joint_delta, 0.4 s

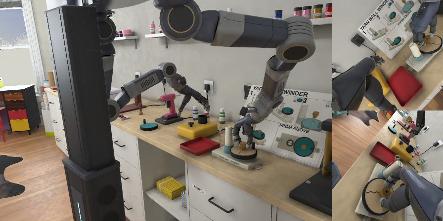R joints 41 75 -131 69 -38 29 94, 474 -159 86, -1 -1 -100, 24 97 -1, 34, tips 15 22 124, 23 71 126, 6 71 126, -10 41 64, -22 39 57. L joints -12 2 -6 109 2 -74 -3, 434 75 186, 0 0 -100, -94 35 0, 96, tips 15 26 115, 21 -120 115, 4 -121 116, -13 -121 113, -28 -116 93. Torso joints 806. Base. Camera -427 -718 522, 64 73 -26, 74 -67 -6

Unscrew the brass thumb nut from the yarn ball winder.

R457575358638608159751500t500499500i501500500m500500499r500500502l501500503 L500501500499500500500500t500500500i500500500m500500500r500500500l500499499 B500500500
